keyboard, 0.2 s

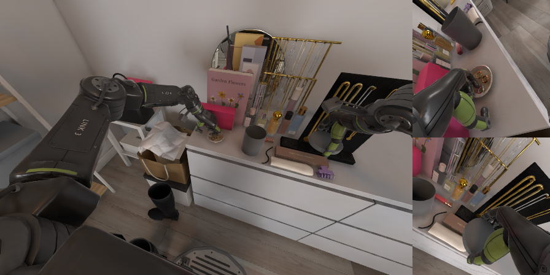R 364 344 316, 0 100 0, 32 0 95, 82, tips 15 -1 125, 21 96 126, 3 97 125, -13 91 122, -27 91 109. L 5 515 522, -6 99 11, -98 -8 20, 29, tips 16 -16 107, 16 -78 108, 6 -44 74, -10 -40 66, -21 -39 60. Camera 518, 0 72 70, 100 0 0

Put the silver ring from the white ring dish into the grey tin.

R> x15 L> a1 s1
